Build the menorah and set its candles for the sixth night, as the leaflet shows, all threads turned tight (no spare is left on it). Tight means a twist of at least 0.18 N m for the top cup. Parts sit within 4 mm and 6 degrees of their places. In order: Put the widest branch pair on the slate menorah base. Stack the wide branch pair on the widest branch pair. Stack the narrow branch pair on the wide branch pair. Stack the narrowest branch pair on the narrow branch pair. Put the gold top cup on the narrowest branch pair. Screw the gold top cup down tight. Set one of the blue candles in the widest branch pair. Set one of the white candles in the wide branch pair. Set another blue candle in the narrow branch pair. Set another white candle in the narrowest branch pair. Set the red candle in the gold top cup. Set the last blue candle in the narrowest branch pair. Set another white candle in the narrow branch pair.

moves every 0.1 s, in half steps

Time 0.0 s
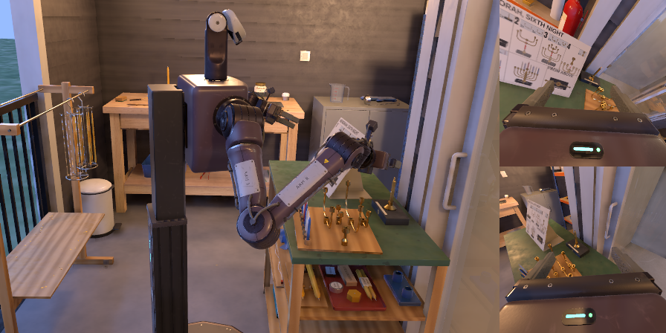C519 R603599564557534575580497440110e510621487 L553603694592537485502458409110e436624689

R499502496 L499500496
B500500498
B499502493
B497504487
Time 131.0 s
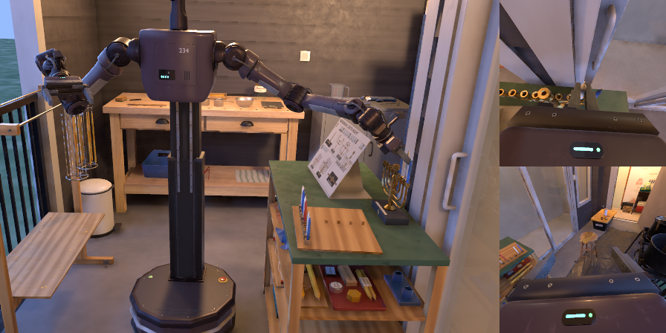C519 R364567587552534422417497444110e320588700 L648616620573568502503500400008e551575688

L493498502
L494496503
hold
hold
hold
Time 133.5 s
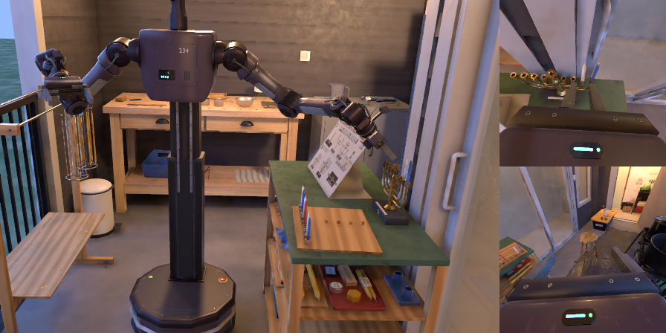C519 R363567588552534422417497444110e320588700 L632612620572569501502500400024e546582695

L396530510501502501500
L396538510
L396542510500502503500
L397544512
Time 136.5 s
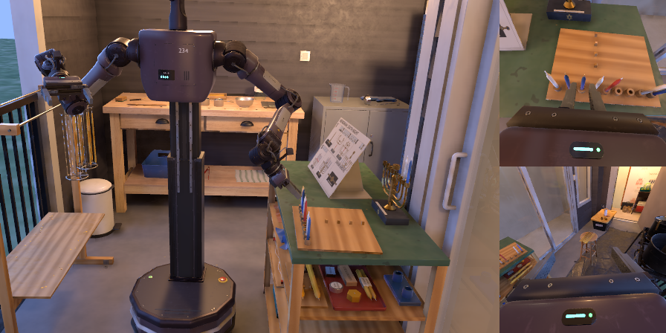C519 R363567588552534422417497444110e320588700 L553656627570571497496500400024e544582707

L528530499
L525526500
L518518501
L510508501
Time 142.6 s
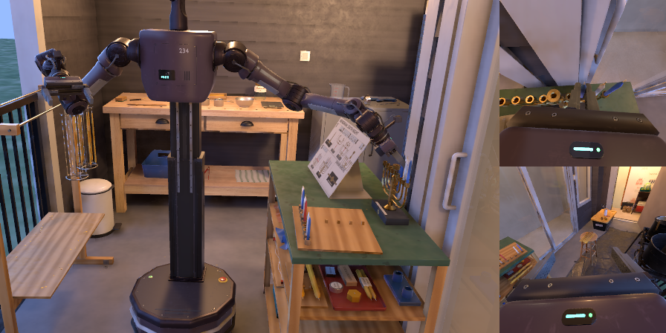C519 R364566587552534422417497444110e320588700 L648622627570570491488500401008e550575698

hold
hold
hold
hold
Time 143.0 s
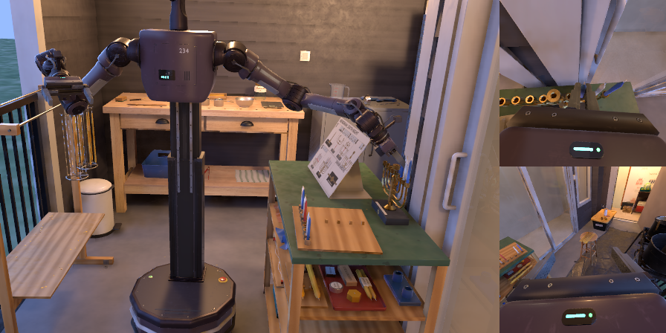C519 R364566587552534422417497444110e320588700 L648622627570570491488500401008e550575698

L497496503500500500512
hold
hold
hold
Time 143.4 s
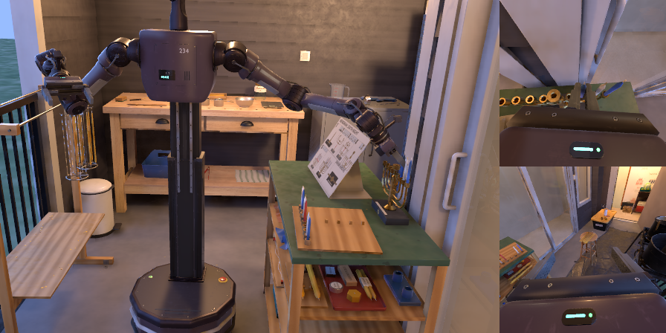C519 R364566587552534422417497444110e320588700 L648622627570571491488500401014e550575698

hold
hold
hold
L487486502
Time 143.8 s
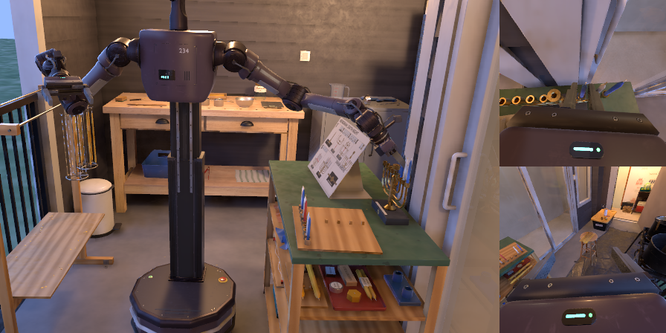C519 R364567587552534422417497444110e320588700 L647622627570571491488500401020e550575698

L475468503500500500504
L455454506
L438446507500498500500
L418468504
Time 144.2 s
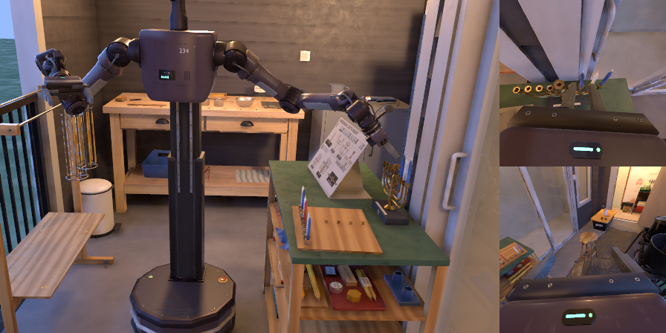C519 R364566588552534422417497444110e320588700 L636612627571570492489500401024e548579703

L402500498500496500500
L395526493
L395538491
L395544491500498500500
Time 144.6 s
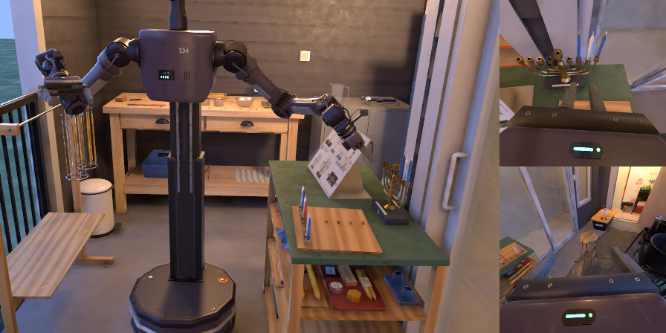C519 R363567587552534422417497444110e320588700 L614618625571570493490500400024e541586709

L394544492500496500500
L397542492
L397542492500498503500
L397540492500498503500
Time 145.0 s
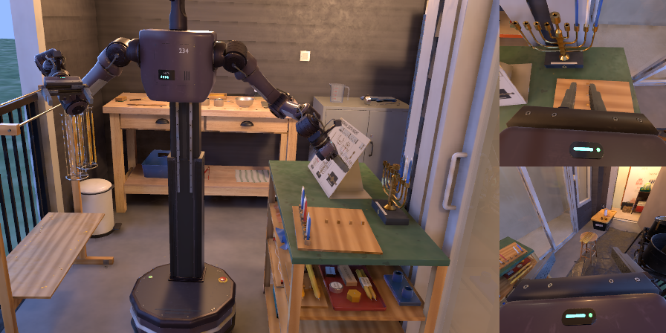C519 R363566588552534422417497444110e320588700 L594627623571571494492500400024e538587714

L398540491500498500500
L398542491500498500500
L398542491500498500500
L398540491500496500500
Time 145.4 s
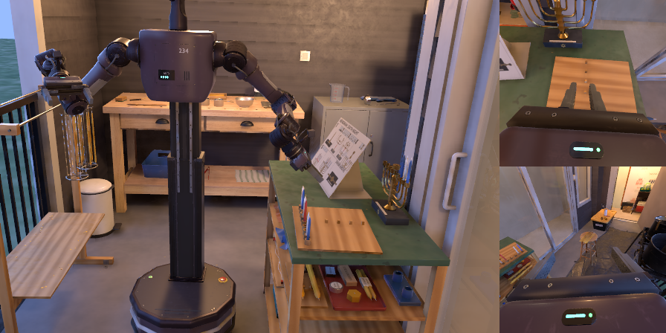C519 R363567587552534422417497444110e320588700 L568637621571570496494500400024e540586712

L399542492
L412552490
L429562493500498503500
L463558495
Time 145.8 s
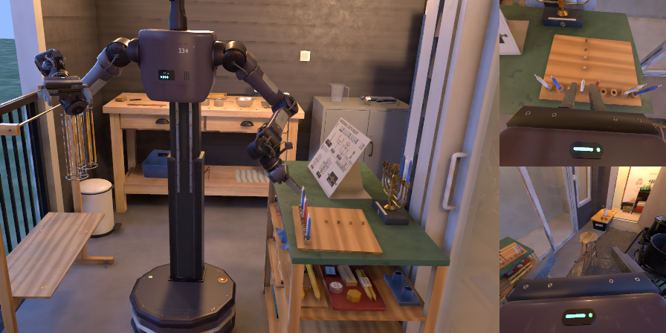C519 R363567587552534422417497444110e320588700 L550649618571571498496500400024e541587703

L494546497
L507526501
L504510504
hold
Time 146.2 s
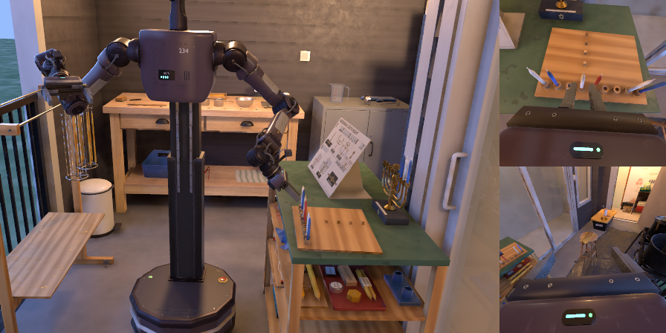C519 R363566588552534422417497444110e320588700 L551654618571571498496500400024e541587700

hold
hold
hold
L500500500
L501500499
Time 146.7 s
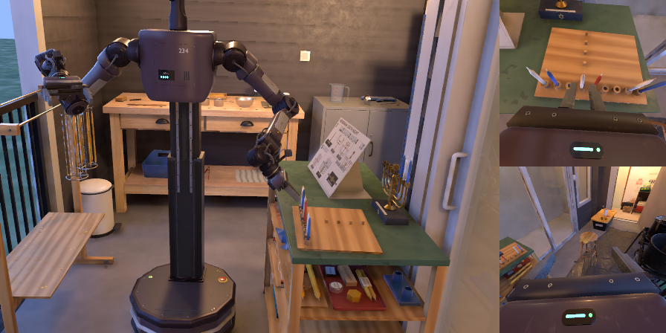C519 R363567587552534422417497444110e320588700 L551654618570571497496500400024e541587700

L501500501
hold
hold
L516514501
L533530501
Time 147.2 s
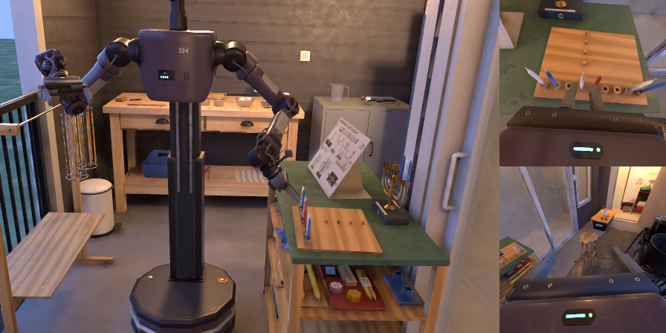C519 R363567588552534422417497444110e320588700 L552656618570571497496500400024e541587699

L537534502
L534530502
L520518502
hold
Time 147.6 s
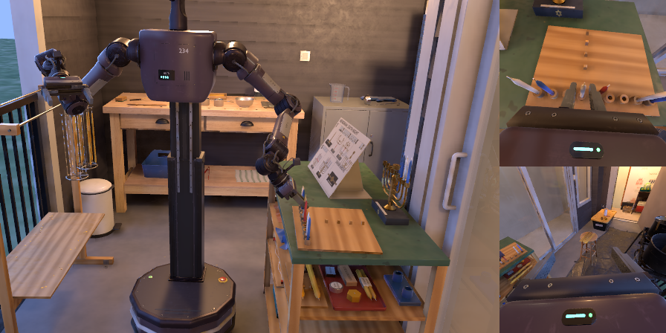C519 R363567587552534422417497444110e320588700 L559662618570571498496500400024e543586698

hold
L499498501500500500483
hold
hold
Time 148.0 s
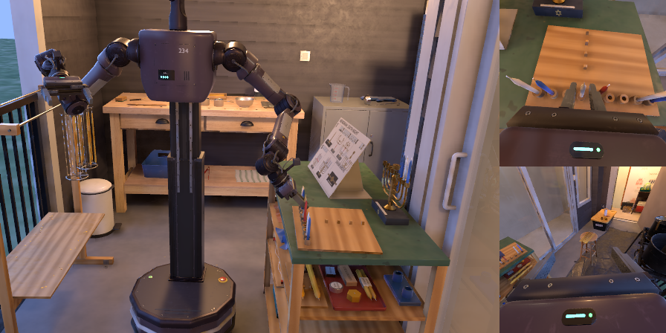C519 R363567588552534422417497444110e320588700 L559662618570571498496500400023e543586698

hold
L500498503
hold
L500496503
L500482503
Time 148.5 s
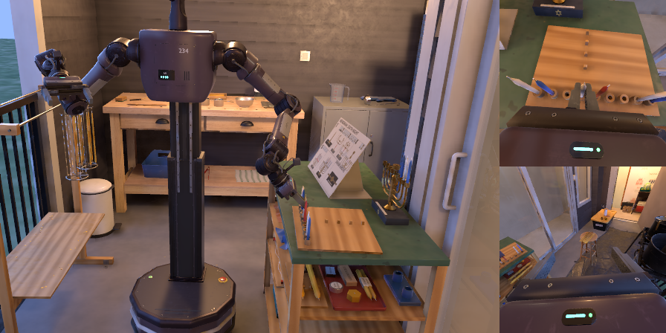C519 R363567587552534422417497444110e320588700 L559662618570571498496500400008e543586698

L501464501
L507446504
L519436507
L548438510499498499500
